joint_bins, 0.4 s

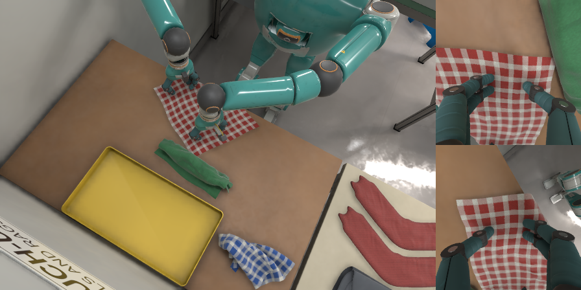R joints 121 76 -82 106 100 -86 -93, 519 -222 824, 1 0 -100, -86 51 -1, 48, tips 0 -33 145, 12 32 146, -12 32 147. L joints 132 21 -89 48 -75 87 23, 616 -59 824, 1 0 -100, 86 -51 1, 48, tips 0 33 145, 12 -32 147, -12 -32 147. Torso joints 311. Base. Camera 911 82 1669, -31 -10 -95, -49 87 7

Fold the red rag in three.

126 128 128 129 127 129 131 98 128 128 128 128 128 128 128 128 128 127 126 128 125 128 127 126 96 128 128 128 128 128 128 128 128 128 128 128 128 128
